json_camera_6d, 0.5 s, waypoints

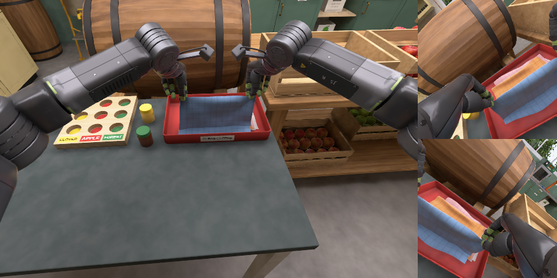R 132 -141 645, -6 69 72, -11 -73 68, 0, tips 15 39 124, 21 53 126, 4 52 125, -13 47 122, -28 49 109. L -81 -134 635, 6 68 73, 2 74 -68, 0, tips 15 -41 126, 22 -52 126, 8 -50 127, -13 -47 121, -28 -49 109. Base. Head -3 42. Camera 512, 0 -68 -73
{"right": {"position": [0.132, -0.141, 0.645], "rotation": [-0.993, 0.040, -0.115, -0.108, -0.726, 0.680], "gripper": 0.000, "thumb": [0.015, 0.039, 0.124], "index": [0.021, 0.053, 0.126], "middle": [0.004, 0.052, 0.125], "ring": [-0.013, 0.047, 0.122], "little": [-0.028, 0.049, 0.109]}, "left": {"position": [-0.081, -0.134, 0.635], "rotation": [0.998, -0.055, -0.032, 0.019, 0.735, -0.678], "gripper": 0.000, "thumb": [0.015, -0.041, 0.126], "index": [0.022, -0.052, 0.126], "middle": [0.008, -0.050, 0.127], "ring": [-0.013, -0.047, 0.121], "little": [-0.028, -0.049, 0.109]}, "base": [0.000, 0.000, 0.000], "head": [-0.052, 0.734]}

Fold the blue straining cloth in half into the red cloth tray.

{"right": {"position": [0.132, -0.141, 0.645], "rotation": [-0.992, 0.040, -0.116, -0.109, -0.725, 0.680], "gripper": 0.000, "thumb": [0.015, 0.041, 0.124], "index": [0.021, 0.052, 0.125], "middle": [0.004, 0.052, 0.125], "ring": [-0.013, 0.049, 0.122], "little": [-0.027, 0.049, 0.109]}, "left": {"position": [-0.080, -0.134, 0.631], "rotation": [0.998, -0.054, -0.032, 0.018, 0.734, -0.679], "gripper": 0.000, "thumb": [0.019, -0.080, 0.107], "index": [0.019, -0.030, 0.116], "middle": [0.005, -0.038, 0.121], "ring": [-0.013, -0.047, 0.121], "little": [-0.028, -0.049, 0.109]}, "base": [0.000, 0.000, 0.000], "head": [-0.052, 0.734]}
